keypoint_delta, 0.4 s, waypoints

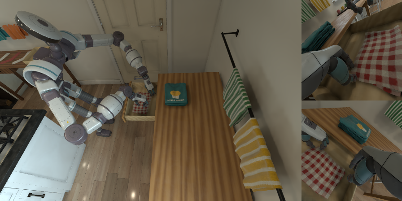R -213 1068 735, -15 99 0, 99 15 4, 24, tips 21 36 153, 30 80 155, 6 80 154. L -145 1198 964, 2 100 -1, -58 2 82, 25, tips 22 -35 153, 29 -81 154, 6 -81 155. Base. Camera 1886, -10 81 58, 99 12 0

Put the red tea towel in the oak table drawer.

R501500500503501500494500500t500500500i500499500m500499500 L503502497514499480485500521t501481495i500513497m500507497 B501500500
